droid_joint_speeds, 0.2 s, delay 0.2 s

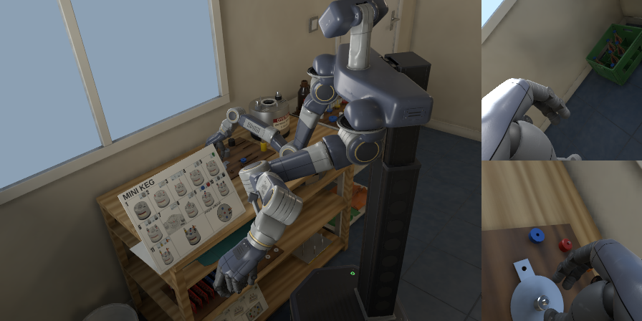R joints 13 27 24 84 7 -76 -29, 530 -405 69, -1 0 -100, 99 -14 -1, 31, tips 15 24 124, 24 70 125, 6 70 125, -10 40 67, -22 39 59. L joints 3 73 69 97 -38 -99 -65, 445 502 257, 0 0 -100, -95 -33 0, 45, tips 15 -17 124, 24 -76 126, 7 -77 125, -10 -40 66, -21 -39 60. Torso joints 603. Base. Camera 406 1125 979, 1 -85 -52, -100 4 -8

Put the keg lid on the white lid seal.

[0.00, -0.01, 0.00, -0.01, 0.00, 0.01, 0.00, 0.68, 0.000, 0.000, 0.000, 0.000, 0.000, 0.000, 0.000, 0.000, 0.000, 0.000, 0.000, 0.000, 0.000, 0.000, 0.000, 0.00, 0.00, 0.00, 0.00, 0.00, 0.00, 0.00, 0.54, 0.000, 0.000, 0.000, 0.000, 0.000, 0.000, 0.000, 0.000, 0.000, 0.000, 0.000, 0.000, 0.000, 0.000, 0.000, 0.000, 0.000, 0.000, 0.00]
